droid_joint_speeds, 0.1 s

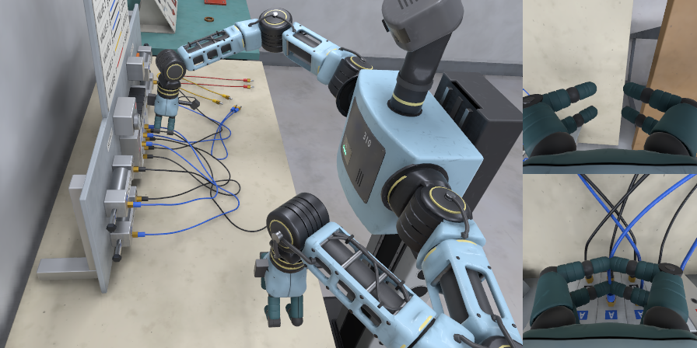R joints 105 59 -121 82 98 -67 -68, 548 -388 81, 12 -1 -99, 4 100 0, 0, tips 19 -6 108, 19 6 108, -19 5 108, -19 -5 108. L joints 97 86 -85 139 102 -95 -37, 322 268 188, 0 -6 -100, 1 100 -6, 29, tips 19 22 109, 19 -23 109, -19 -24 110, -19 23 110. Torso joints 686. Base. Camera 472 675 842, -17 -74 -65, -99 13 11

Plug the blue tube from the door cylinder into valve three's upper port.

[0.21, 0.21, 0.04, 0.28, -0.02, -0.25, 0.07, 0.73, 0.000, -0.070, 0.011, 0.000, 0.087, 0.017, 0.000, 0.086, 0.019, 0.000, -0.086, 0.017, -0.21, -0.45, -0.07, -0.24, -0.12, 0.57, 0.20, 0.79, 0.000, -0.017, -0.003, 0.000, 0.000, 0.000, 0.000, 0.015, -0.008, 0.000, -0.011, -0.009, 0.000, 0.000, 0.000, 0.00]
